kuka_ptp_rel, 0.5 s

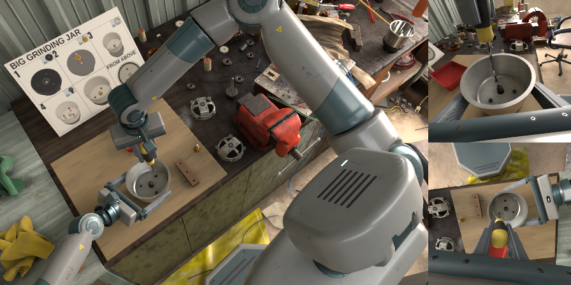R joints 116 4 -121 97 -66 61 101, 556 48 212, 1 0 -100, 35 93 0, 29. L joints 54 52 -83 109 -73 25 -53, 542 74 69, 16 -85 -50, -98 -18 0, 122. Torso joints 699. Base. Camera 109 201 1080, 35 -33 -88, -68 -73 0

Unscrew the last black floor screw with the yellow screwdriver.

R: PTP_REL {A1 2.04, A2 -2.34, A3 -4.73, A4 -0.20, A5 4.02, A6 -4.42, A7 27.70}
R: GRIP(0.0)
L: PTP_REL {A1 0.03, A2 -0.06, A3 -0.02, A4 -0.06, A5 -0.01, A6 0.02, A7 0.04}
L: GRIP(111.6)
